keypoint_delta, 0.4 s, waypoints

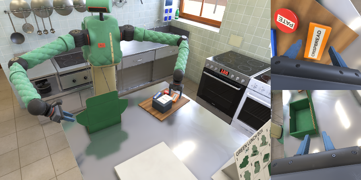R -379 742 776, 63 69 35, 48 0 -88, 36. L 349 893 1214, 0 100 0, 87 0 -49, 80. Base. Camera 938, 1 57 82, 100 -1 0

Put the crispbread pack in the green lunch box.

R500500500 L499520501485499507514500492 B500500500
